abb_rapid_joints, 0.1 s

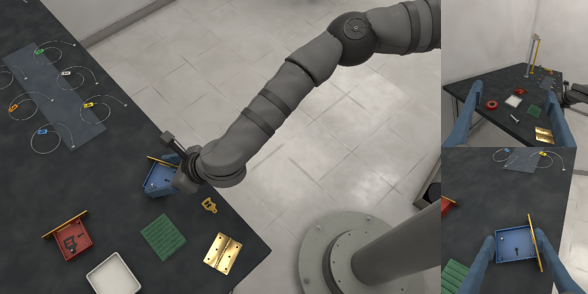R joints 80 -3 -113 48 -147 66 70, 769 -5 22, 64 -15 -75, -23 -97 0, 78. L joints 36 99 -67 137 119 42 118, 506 362 273, 97 -24 -7, -24 -97 -1, 124. Camera 582 325 799, 6 -48 -87, -99 -12 0
T_ROB_R: MoveAbsJ [79.7,-3.4,-113.0,48.0,-146.7,66.1,70.1], vmax, fine, tool0;
T_ROB_R: g_MoveTo 78.1;
T_ROB_L: MoveAbsJ [36.4,98.8,-67.5,137.2,118.6,42.1,118.5], vmax, fine, tool0;
T_ROB_L: g_MoveTo 124.0;

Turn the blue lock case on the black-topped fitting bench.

T_ROB_R: MoveAbsJ [79.3,-6.0,-113.4,44.5,-146.6,70.0,72.0], vmax, fine, tool0;
T_ROB_R: g_MoveTo 74.6;
T_ROB_L: MoveAbsJ [36.4,98.8,-67.5,137.1,118.5,42.1,118.6], vmax, fine, tool0;
